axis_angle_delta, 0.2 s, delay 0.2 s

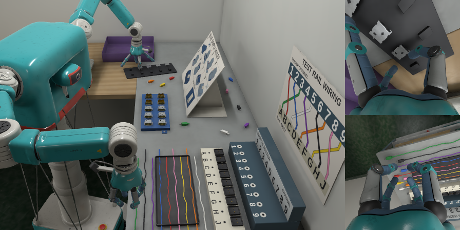R 523 -451 167, -1 0 -100, 68 73 0, 33, tips 0 -23 123, 22 0 123, 0 23 123, -23 0 123. L 198 608 32, 1 0 -100, 55 -83 0, 36, tips 0 25 111, 96 0 109, 0 -24 111, -96 0 108. Base. Camera 761 -992 870, -17 80 -58, 97 22 2

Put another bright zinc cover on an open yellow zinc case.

right position: 0.0 0.0 0.0; gripper: 3.3; thumb: 0.0 0.0 0.0; index: 0.0 0.0 0.0; middle: 0.0 0.0 0.0; ring: 0.1 0.0 0.0
left position: 0.0 -0.1 -0.2; rotation: 0.62 0.66 0.43 0.1; gripper: 3.6; thumb: 0.0 0.0 0.0; index: 0.0 0.0 -0.1; middle: 0.0 0.0 0.0; ring: 0.0 0.0 0.0
base: 0.0 0.0 0.0
